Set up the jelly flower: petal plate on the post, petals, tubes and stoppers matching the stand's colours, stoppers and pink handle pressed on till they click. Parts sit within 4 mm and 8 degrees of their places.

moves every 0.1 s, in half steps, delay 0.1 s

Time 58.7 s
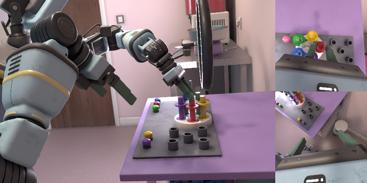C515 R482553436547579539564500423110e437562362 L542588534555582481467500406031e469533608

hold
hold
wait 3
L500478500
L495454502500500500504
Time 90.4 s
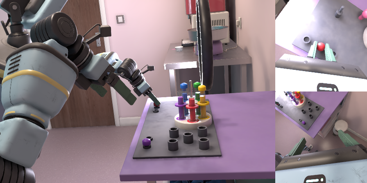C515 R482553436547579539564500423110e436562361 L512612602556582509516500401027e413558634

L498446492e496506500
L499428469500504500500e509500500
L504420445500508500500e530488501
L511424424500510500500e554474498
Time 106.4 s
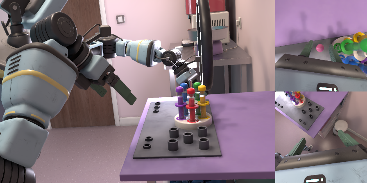C515 R482553436547579539564500423110e436562361 L558604571551581470449500414045e460543618

L498538499
L498530499
L498520499
L500510500
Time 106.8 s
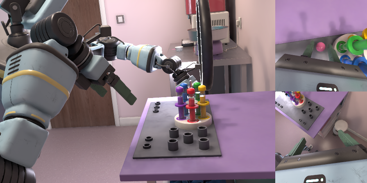C515 R482553436547579539564500423110e436562361 L557610571551581470449500414045e461545617

L500504500500500500497
L500500500
L500500500500500500480
hold
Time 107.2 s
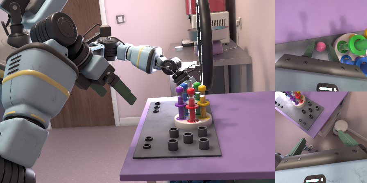C515 R482553436547579539564500423110e436562361 L557611571551581470449500414031e461545617

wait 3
L500500500500500500491
hold
hold
L500478500
L500452500
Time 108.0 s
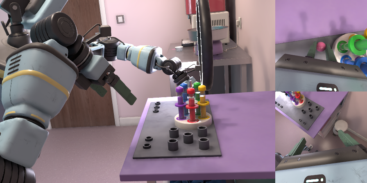C515 R482553436547579539564500423110e436562361 L558609571551580470449500414030e461545617

L500426500
L498410499499496502500e492472507
L494400494499492502500e489466503
L486400488500490500500
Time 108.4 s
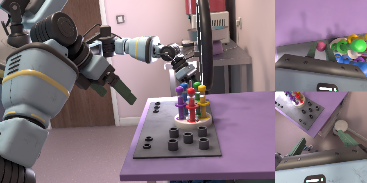C515 R482553436547579539564500423110e436562361 L557591571552581472452500412030e458539619

L476406477500488500500
L465414469500488500500
L453424457500488500500
L445436451500488500500
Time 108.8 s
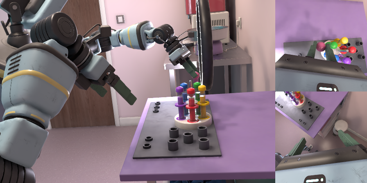C515 R482553436547579539564500423110e436562361 L549572564555580477460500408030e455535620

L446454449500488500500
L449468453499490502500e494478499
L462482462499494502500
L473492475500496500500
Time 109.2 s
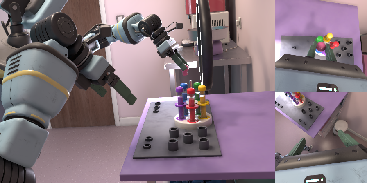C515 R482553436547579539564500423110e436562361 L538564554556580481468500405030e454531620

L486500488500498500500
hold
hold
hold
hold
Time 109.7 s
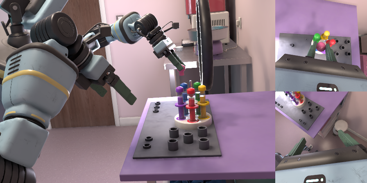C515 R482553436547579539564500423110e436562361 L537564553556580481468500405030e454530620

L513500485
L527502469
L531506465
L527510472
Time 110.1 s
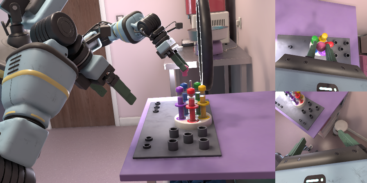C515 R482553436547579539564500423110e436562361 L541565548556581481468500405030e459528616

L517514482
L508518491
L502518497
L500520500
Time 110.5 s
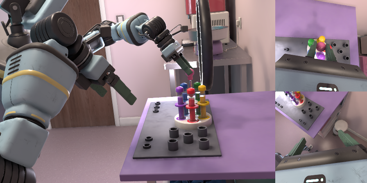C515 R482553436547579539564500423110e436562362 L543568545556580481468500405030e462528614

L500522500
L500520500
L500520500
L500522500
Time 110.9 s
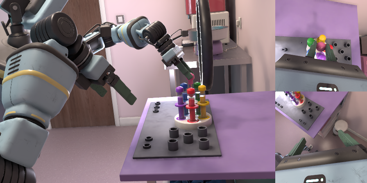C515 R482553436547579539564500423110e436562362 L544571545557580481468500405030e462530614

L499530502
L499538502
hold
L501540503
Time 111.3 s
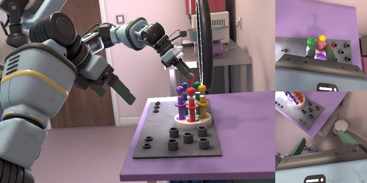C515 R481553436547579539564500423110e436562361 L543571545559578480468500405030e461531615

hold
hold
L500522500
L500508500e508490491
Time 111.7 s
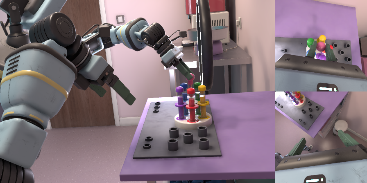C515 R482553436547579539564500423110e436562361 L543572545559578480468500405030e461531615

L500502500e504486493
L500496500
hold
hold
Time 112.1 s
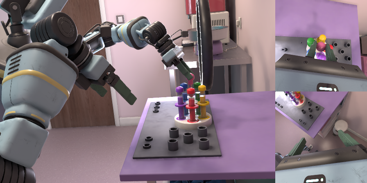C515 R482553436547579539564500423110e436562361 L544572545556580481468500405030e462529614

L500494500500500500511
hold
hold
hold
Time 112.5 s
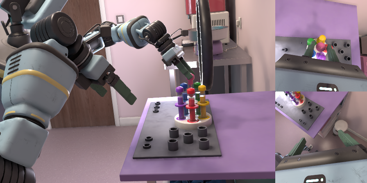C515 R482553436547579539564500423110e436562361 L544571545556580481468500405041e462529614

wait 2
L499476502500500500505
L494450503500500500525
L473428508
L450422516500500500510
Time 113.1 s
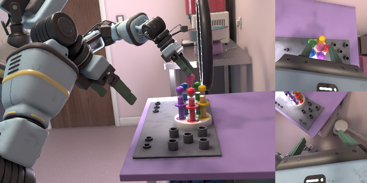C515 R482553436547579539564500423110e436562361 L542564545556580481468500405065e460527615

L433434522e465512529
L427454523e467526530
L443476521501500503500
L462488515
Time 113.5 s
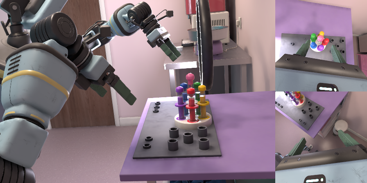C515 R482553436547579539564500423110e436562361 L528551550557580481468500405070e453530621

L481498505
hold
hold
hold
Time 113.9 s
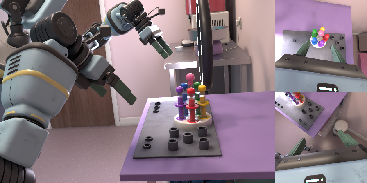C515 R482553436547579539564500423110e436562361 L525550551556580481468500405070e451530622

hold
hold
hold
hold
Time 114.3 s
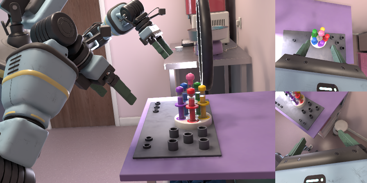C515 R482553436547579539564500423110e436562361 L525550551556581481468500405070e451530622

hold
hold
hold
hold
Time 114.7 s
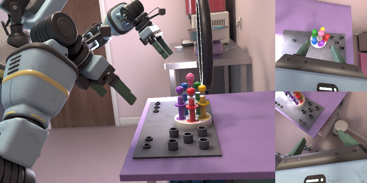C515 R482553436547579539564500423110e436562361 L525550551556581481468500405070e451530622

done
